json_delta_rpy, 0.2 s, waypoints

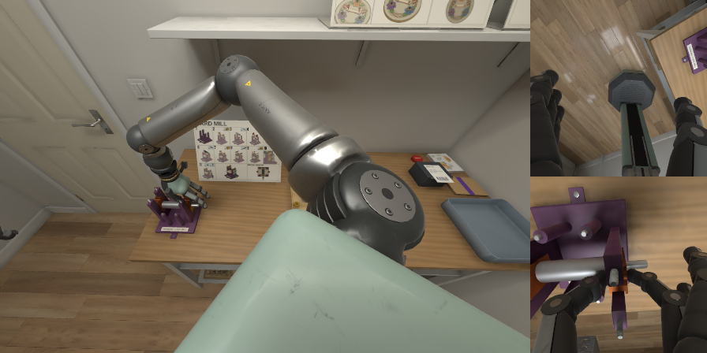R 584 -198 119, 0 -2 -100, -82 -57 2, 17, tips 0 -19 145, 23 78 145, 0 16 147, -23 78 145. L 594 192 373, 0 0 -100, 0 -100 0, 126, tips 0 76 145, 23 -74 147, 0 -74 147, -23 -74 147. Base. Head -54 48. Camera 103 -63 702, 39 -54 -75, -81 -59 0

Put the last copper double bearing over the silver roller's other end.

{"right": {"position": {"x": -0.3, "y": -0.4, "z": 0.4}, "grip": 0.14, "thumb": {"thumb_x": 0.0, "thumb_y": -1.0, "thumb_z": -1.0}, "index": {"index_x": 0.0, "index_y": 0.6, "index_z": 0.1}, "middle": {"middle_x": 0.0, "middle_y": 0.1, "middle_z": -0.5}, "ring": {"ring_x": 0.0, "ring_y": -0.3, "ring_z": 0.1}}, "left": {"position": {"x": 0.0, "y": -0.2, "z": -0.1}}, "base": {"forward": -0.1, "left": 0.0, "turn_left": 0.0}}
